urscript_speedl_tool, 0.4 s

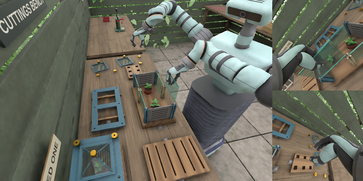R 7 399 834, 0 100 0, -95 0 30, 29, tips 13 19 104, 20 60 105, 6 60 105. L 177 458 537, -3 100 -1, 98 3 21, 0, tips 13 -31 104, 20 -43 106, 6 -43 106. Base. Camera 690, -1 69 72, 100 1 0

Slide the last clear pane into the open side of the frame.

speedl(in_tool([0.000, 0.000, 0.000, 0.00, 0.00, 0.00]), a=5) # right
rq_move(164) # right
set_thumb([0.000, 0.000, 0.000]) # right
set_index([0.000, 0.000, 0.000]) # right
set_middle([0.000, 0.000, 0.000]) # right
speedl(in_tool([0.004, 0.001, 0.020, 0.08, -0.04, 0.04]), a=5) # left
rq_move(255) # left
set_thumb([0.000, 0.000, 0.000]) # left
set_index([0.000, -0.003, 0.001]) # left
set_middle([0.000, 0.000, 0.000]) # left
set_base([0.000, 0.000, 0.000])
